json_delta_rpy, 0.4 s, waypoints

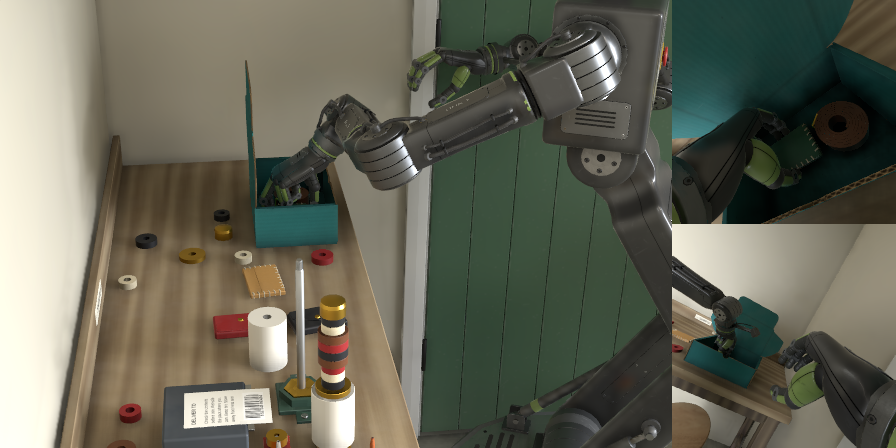R 377 -196 192, 53 48 -70, 65 30 70, 36, tips 15 21 124, 21 73 125, 4 72 125, -12 73 122, -27 75 109. L 560 89 31, 0 1 -100, -91 -42 -1, 55, tips 16 -9 125, 24 -79 125, 7 -79 125, -11 -43 56, -22 -41 51. Base. Camera -95 1810 933, 28 -85 -45, -95 -31 0

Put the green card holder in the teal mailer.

{"right": {"position": {"x": -0.2, "y": -0.4, "z": 0.1}, "grip": 0.37, "thumb": {"thumb_x": 0.2, "thumb_y": 0.4, "thumb_z": 0.1}, "index": {"index_x": 0.0, "index_y": -0.4, "index_z": -0.4}, "middle": {"middle_x": 0.0, "middle_y": -0.5, "middle_z": -0.5}, "ring": {"ring_x": 0.0, "ring_y": -0.1, "ring_z": 0.0}, "little": {"little_x": 0.1, "little_y": -0.2, "little_z": 0.0}}, "left": {"position": {"x": 0.5, "y": 0.5, "z": -15.3}, "rotation": {"roll": -0.1, "pitch": -0.3, "yaw": -0.1}, "grip": 0.59, "thumb": {"thumb_x": -0.2, "thumb_y": 2.2, "thumb_z": -0.1}, "index": {"index_x": -0.2, "index_y": -2.2, "index_z": 0.1}, "middle": {"middle_x": 0.0, "middle_y": -2.1, "middle_z": 0.0}, "ring": {"ring_x": -0.2, "ring_y": -0.3, "ring_z": -0.2}, "little": {"little_x": 0.6, "little_y": 0.4, "little_z": 0.8}}, "base": {"forward": -0.1, "left": 0.2, "turn_left": 0.0}}
